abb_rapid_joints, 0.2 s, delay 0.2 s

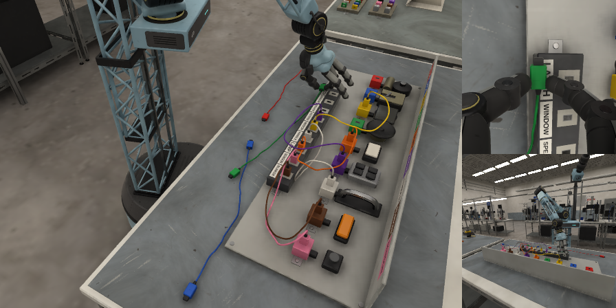R joints 54 50 50 124 -73 17 67, 654 -55 71, 30 24 -92, 92 -34 20, 15, tips 0 -21 176, 30 95 176, 0 18 177, -30 95 176. Torso joints 633. Base. Camera 528 -1200 773, -13 71 -69, 98 18 0
MoveAbsJ [54.3,50.5,49.9,123.9,-72.6,17.4,67.4], vmax, fine, tool0;
g_MoveTo 15.5;
Set_thumb [0.0,-21.3,175.5];
Set_index [30.3,95.2,176.4];
Set_middle [0.0,17.5,177.5];
Set_ring [-30.3,95.3,176.1];
Set_torso [632.8];
Set_base [0.0,0.0,0.0];

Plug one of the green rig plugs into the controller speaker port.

MoveAbsJ [64.6,60.3,56.5,123.4,-67.9,15.2,53.0], vmax, fine, tool0;
g_MoveTo 0.2;
Set_thumb [0.0,-13.7,173.4];
Set_index [30.3,95.1,176.5];
Set_middle [0.0,7.5,173.9];
Set_ring [-30.3,95.2,176.2];
Set_torso [634.6];
